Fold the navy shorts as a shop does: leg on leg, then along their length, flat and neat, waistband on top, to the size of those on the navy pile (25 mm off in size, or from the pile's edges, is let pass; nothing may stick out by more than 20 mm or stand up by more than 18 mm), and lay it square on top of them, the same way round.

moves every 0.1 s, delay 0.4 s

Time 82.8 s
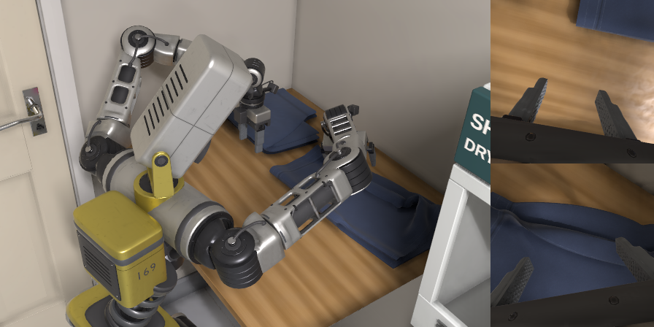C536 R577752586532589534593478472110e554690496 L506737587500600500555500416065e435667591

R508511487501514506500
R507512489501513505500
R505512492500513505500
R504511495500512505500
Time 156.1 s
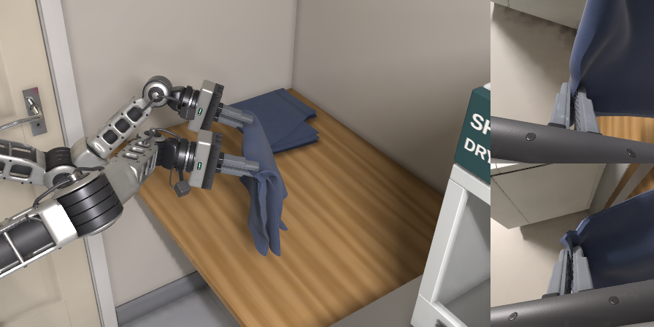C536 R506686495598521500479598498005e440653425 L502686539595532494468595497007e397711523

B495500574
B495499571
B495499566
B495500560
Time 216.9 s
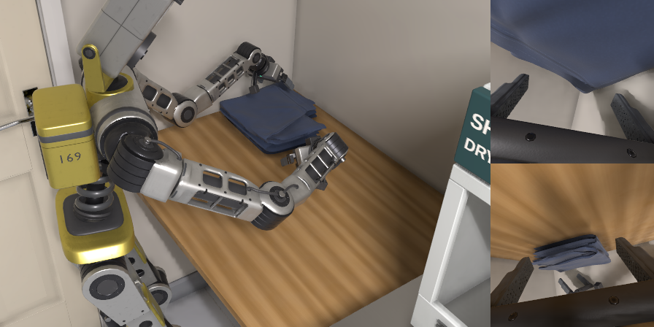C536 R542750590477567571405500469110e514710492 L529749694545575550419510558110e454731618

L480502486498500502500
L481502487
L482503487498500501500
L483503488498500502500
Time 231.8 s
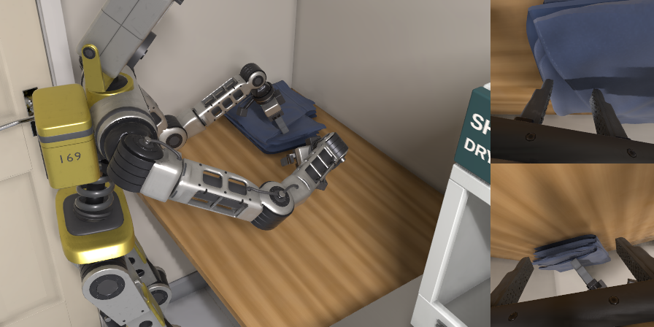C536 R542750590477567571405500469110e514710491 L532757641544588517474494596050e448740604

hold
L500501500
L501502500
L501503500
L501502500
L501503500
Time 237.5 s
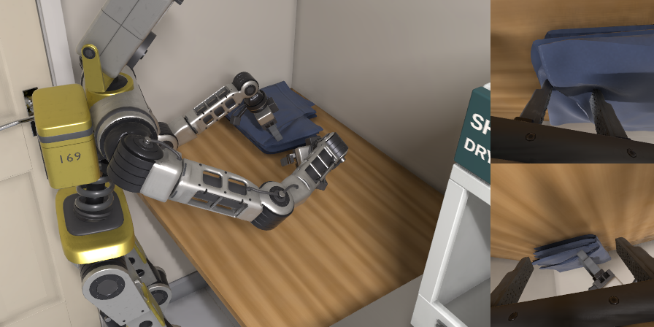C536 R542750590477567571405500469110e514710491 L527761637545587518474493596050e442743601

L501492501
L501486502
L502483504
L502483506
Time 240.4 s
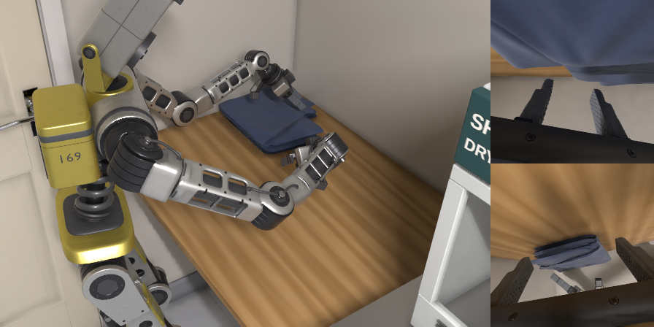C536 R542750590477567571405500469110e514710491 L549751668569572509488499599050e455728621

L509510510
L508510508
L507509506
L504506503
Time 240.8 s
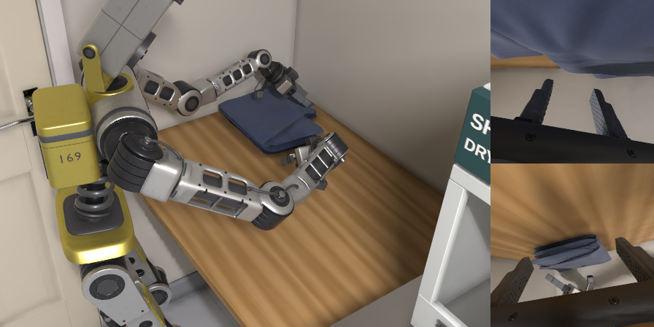C536 R542750590477567571405500469110e514710491 L554753675574567506492500600050e458722625

hold
hold
hold
L499502501
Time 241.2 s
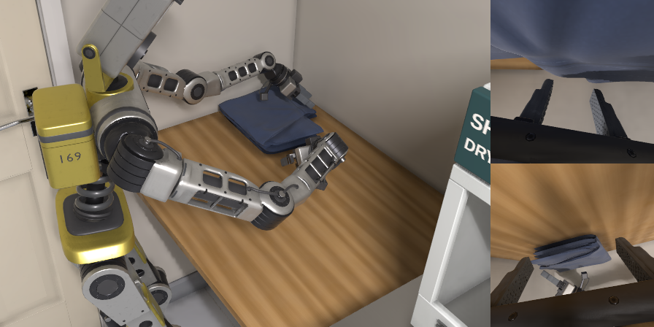C536 R542750590477567571405500469110e514710491 L558757678574567506492500600050e462714629

hold
L499502502
L498503501
L498504501
L500504500
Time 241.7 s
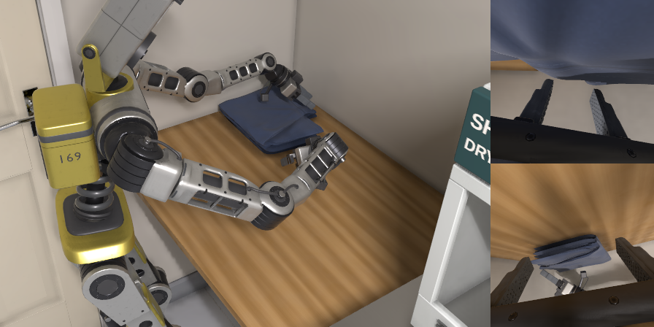C536 R542750590477567571405500469110e514710491 L558758679574567506492500600050e462714629

L500503500
L500503500
L500504500
L500503500
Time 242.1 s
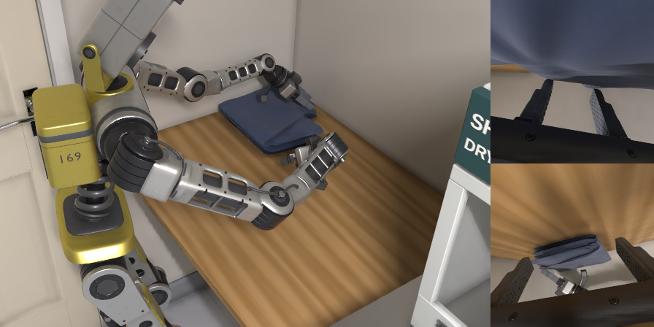C536 R542750590477567571405500469110e514710492 L557759679574567506492500600050e462714629

L500503500
L500504500
L500504500
L500505500500500500500
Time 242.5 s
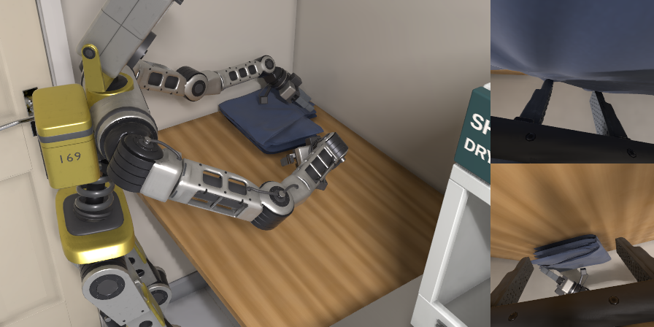C536 R542750590477567571405500469110e514710492 L557761679574567506492500600050e462713629

L500506500
hold
L500501500500500500500
hold
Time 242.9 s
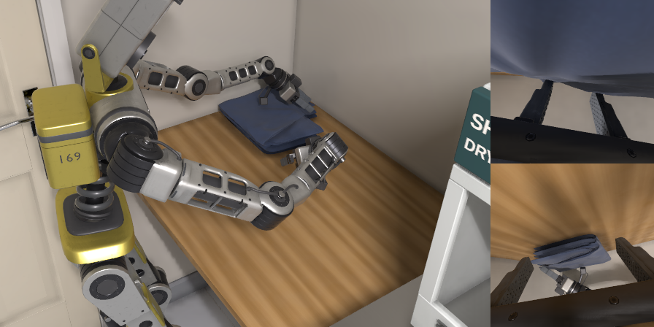C536 R542750590477567571405500469110e514710492 L557761679574567506492500600050e462713630

hold
L500502500500500501500
hold
hold
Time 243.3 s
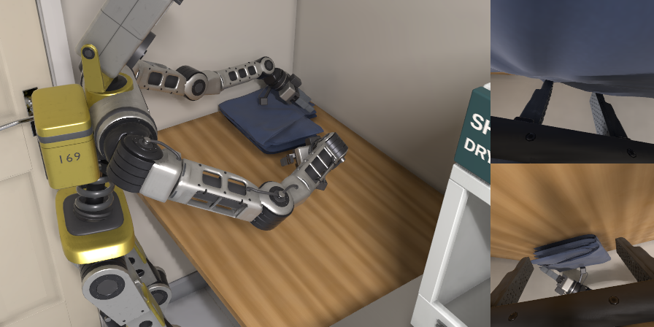C536 R542750589477567571405500469110e514710492 L557761679575566506492500600050e462713629

hold
L500503500500500500495
hold
L500503500500500501496
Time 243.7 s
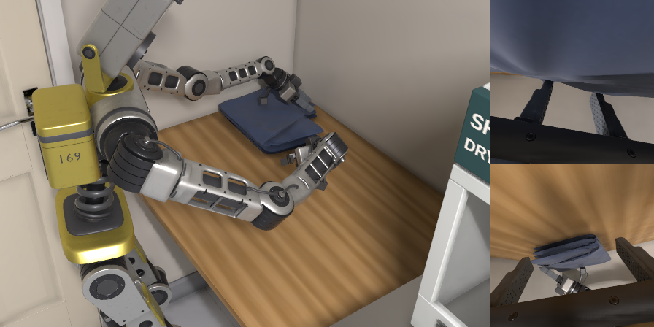C536 R542750590477567571405500469110e514710492 L557761679574566506492500600050e462713629

L501503500
L501503500500500501496
L501503500
L501503500
hold
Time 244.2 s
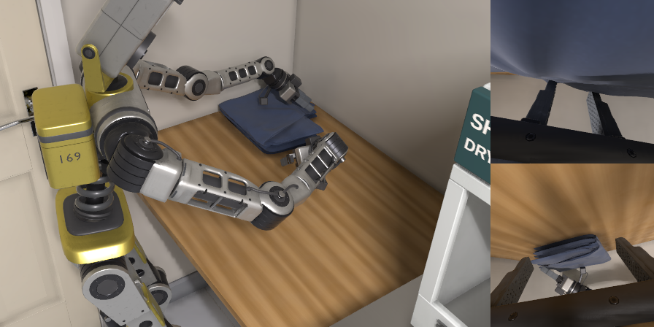C536 R542750590477567571405500469110e514710492 L557761679575566506492500600042e463713630

hold
hold
L500503500500500500496
L501503500
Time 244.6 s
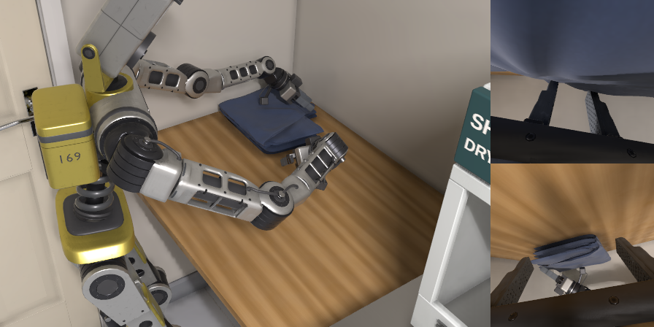C536 R542750590477567571405500469110e514710492 L558761680574567506492499600038e463711630

hold
hold
L500502499500500500497
L501502499
L501503499
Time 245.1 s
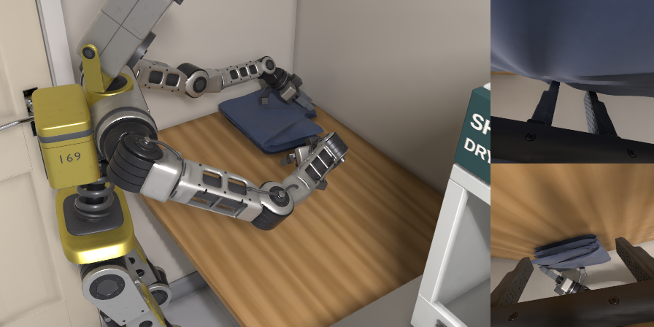C536 R542750590477567571405500469110e514710492 L558761680574566506492499600034e463711630

L501503499499501501500
hold
hold
L500502499500500500496
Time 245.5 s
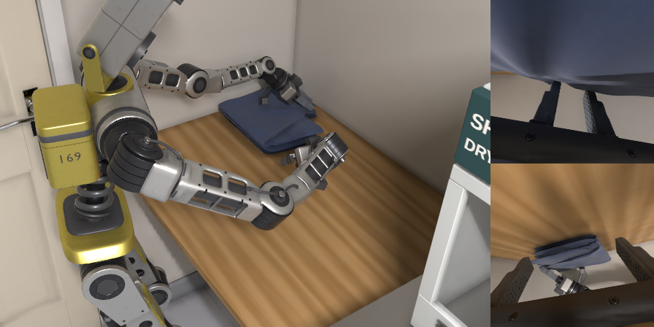C536 R542750590477567571405500469110e514710492 L558761680575566507492499600031e463711630

hold
hold
hold
L501503499499500501496
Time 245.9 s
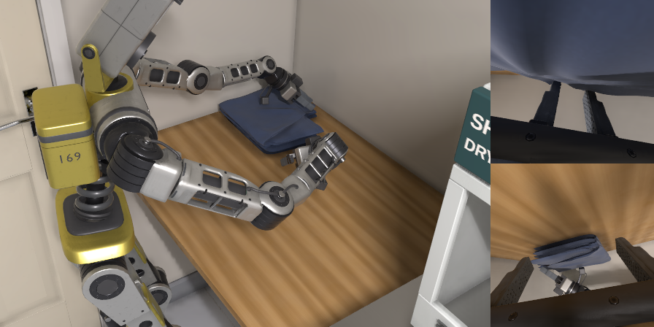C536 R542750590477567571405500469110e514710492 L558761680574567506493500600031e464709631

hold
hold
L500502499500500500500
hold
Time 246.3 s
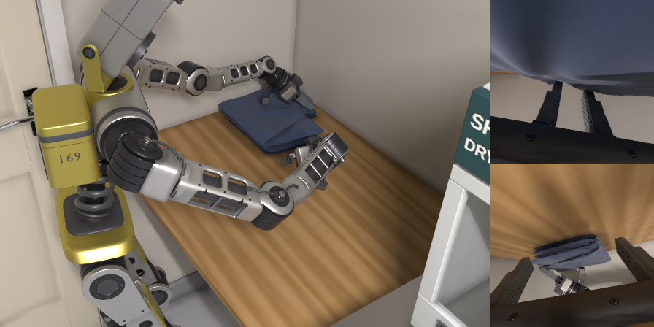C536 R542750590477567571405500469110e514710492 L558761680575566506492499600027e464710631

hold
L501501499
L501498499
L500494499
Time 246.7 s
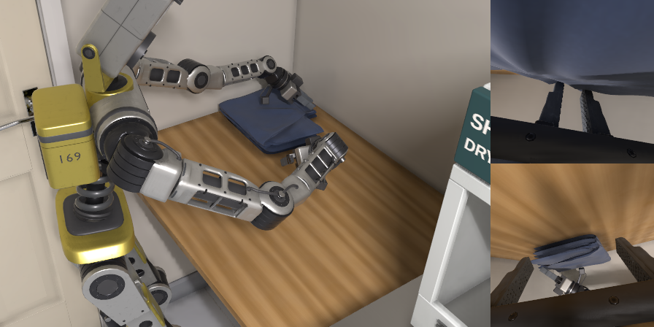C536 R542750590477567571405500469110e514710492 L558761680574567506492499600023e464709631

L500491499
L498488499
L496486498500500500540
L494485497500500500540
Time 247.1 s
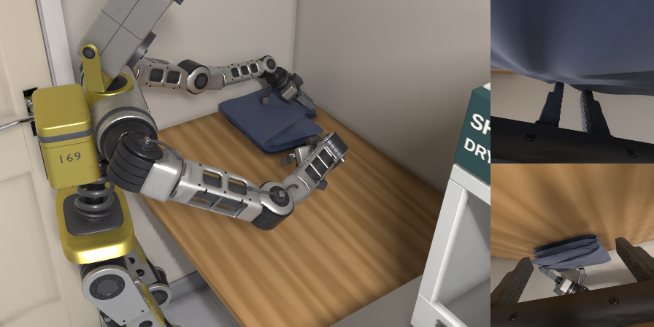C536 R542750590477567571405500469110e514710491 L559761680574567506492499600023e464709631

L492483496500499501540
L490482495499496503540
L488483493498492504540
L486483493498491506515
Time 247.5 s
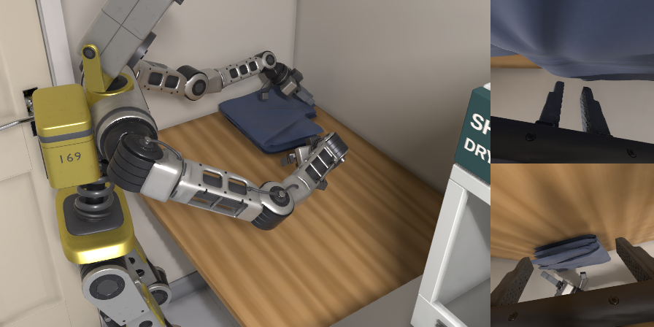C536 R542750590477567571405500469110e514710492 L558756680574567506492500600025e462714629

L485483493497490507500
L483483492497490506500
L480484491498489506500
L478485491498489507500
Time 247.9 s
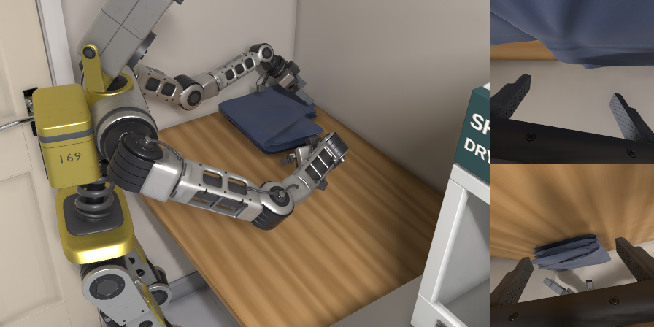C536 R542750590477567571405500469110e514710492 L553748677571570510485500599105e459720626

L478486490497490507500
L478488490497491506500
L477490490498491506500
L478492490498492506500
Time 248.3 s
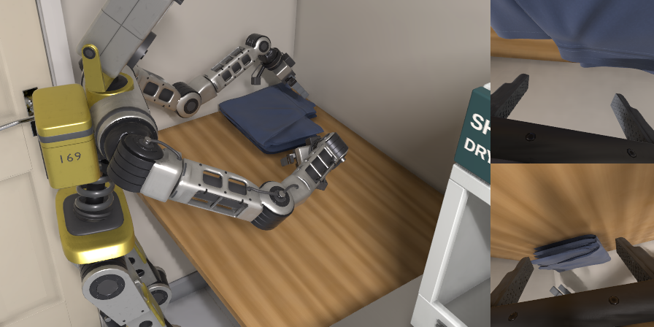C536 R542750590477567571405500469110e514710492 L546741674563576517472502596110e457724624

L479494491498492506500
L481496492498493505500
L484497493498495504500
L491498496499497502500
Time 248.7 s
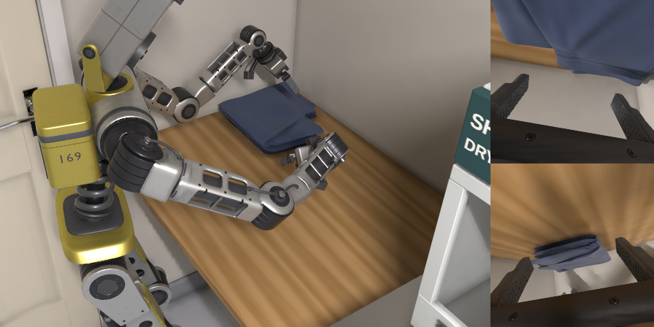C536 R542750590477567571405500469110e514710492 L536735670552582523457502590110e456727621

hold
hold
hold
R499497495500501500500 L498499496501501499500
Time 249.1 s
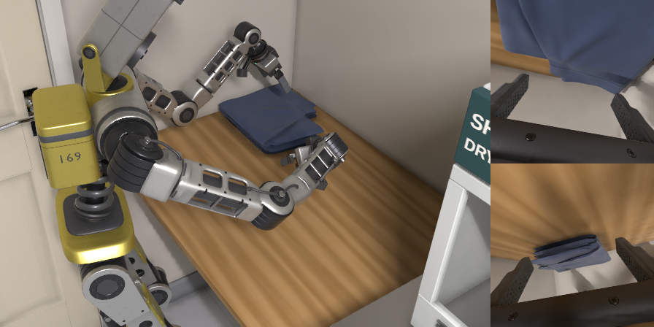C536 R542750590477567571405500469110e514710492 L526732665542587527446501584110e455729620

R497495490500503500500 L495499491501502498500
R496493487499504500500 L493499486501502498500
R495492486499504500500 L493498485502502497500
R495491484500504500500 L492498483502502496500
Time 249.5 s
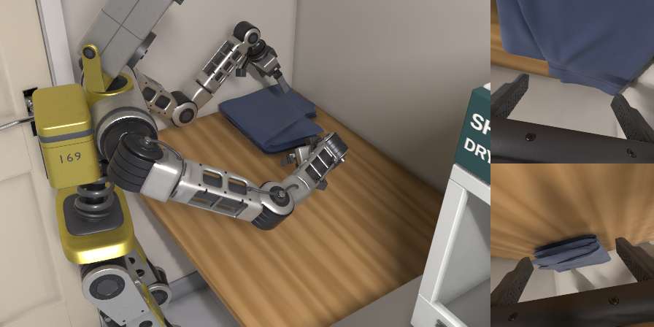C536 R542750589477567571405500469110e514710492 L526732665542587527445500584110e455729620

R495490483500504500500 L491498482502502496500
R495489482499505500500 L491497480502502496500
R494489481499505500500 L490497479502503496500
R494489479499505500500 L490497479502503496500
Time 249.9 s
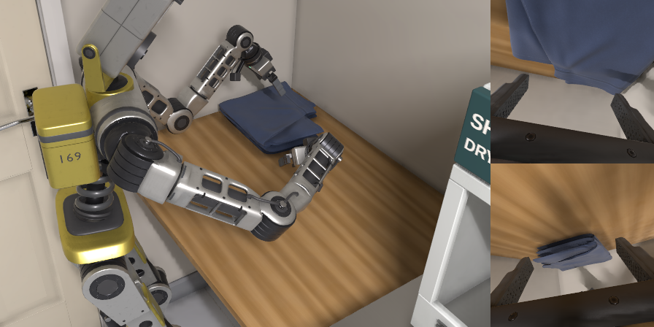C536 R540747583482568571403500475110e515710483 L523731659547584528448500585110e452733617

R494488479499505500500 L490498479502503496500
R493488480500505500500 L490498478502503496500e488511484
R493488480500505500500 L489497478502503496500
R494489479499505501500 L489497479502502496500
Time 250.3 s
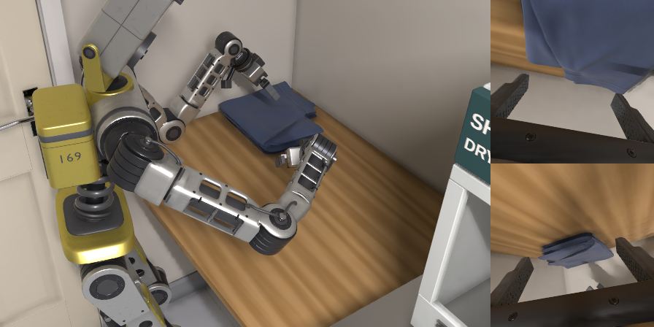C536 R538742575487569572402500482110e514709472 L518730650553580529451501587110e446738612

R494489480499505501500 L490497480503502496500
R494490482499505500500 L491497480502503496500
R495490483499505500500e496489481 L491498481502503496500
R495491484499504500500 L492498483502502497500
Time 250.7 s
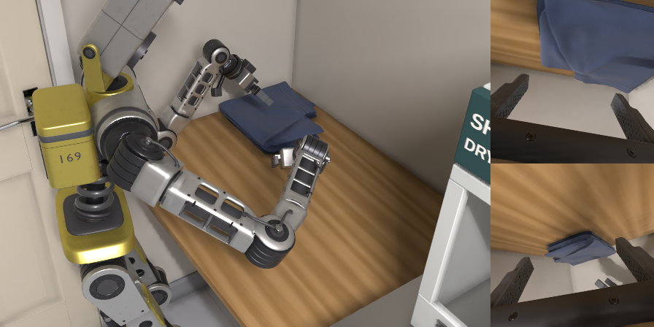C536 R535737566493569572400500491110e512706461 L513729640559575529455501589110e441743606

R495491485499504500500 L493498485502502497500
R496493487500503500500 L494499487501502497500
R497494490500502500500 L495499489501501498500
R498497494 L497499493
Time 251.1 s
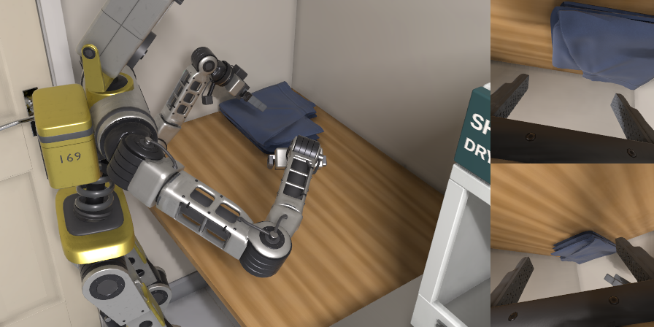C536 R533732558499570571400500499110e510703452 L509728632565570529459500591110e434747600

L499500498
hold
hold
hold
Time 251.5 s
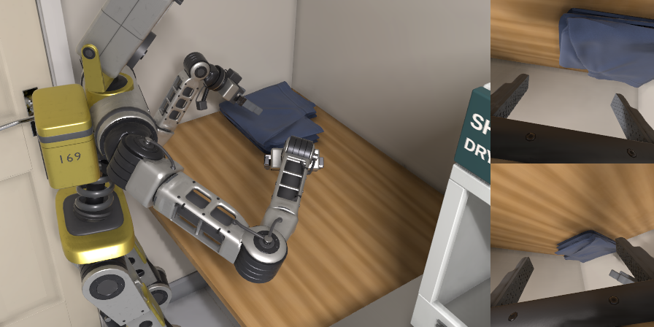C536 R531729552502571571400500503110e508700446 L507727626568567530460500592110e430748597

hold
hold
hold
hold
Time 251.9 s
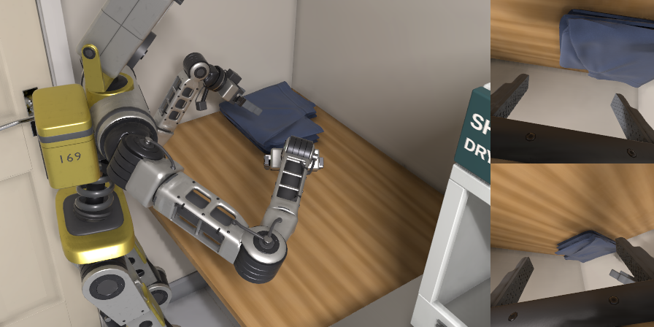C536 R531729552502571571400500503110e508700445 L507727626568567529460500592110e429748597

hold
hold
hold
hold
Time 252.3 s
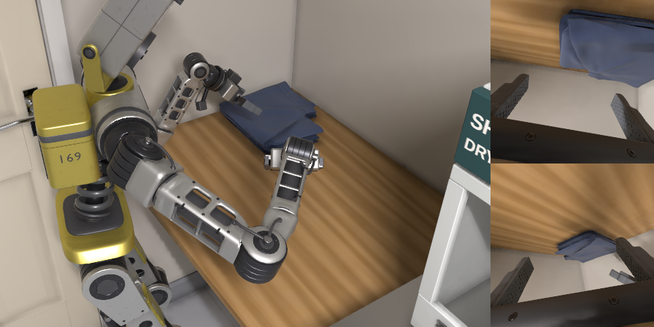C536 R531729552502571571400500503110e508700445 L507727626568567529461500592110e429748597

done
